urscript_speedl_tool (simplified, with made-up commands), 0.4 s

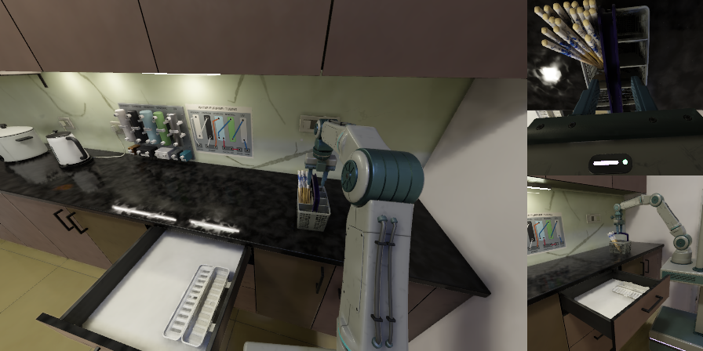R 218 419 600, -1 100 0, 99 1 -16, 45. Base. Camera 1469, 0 54 84, 100 0 0

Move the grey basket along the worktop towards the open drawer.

speedl(in_tool([0.001, 0.000, 0.002, 0.00, 0.00, 0.00]), a=5)
rq_move(243)
set_base([0.000, 0.000, 0.000])
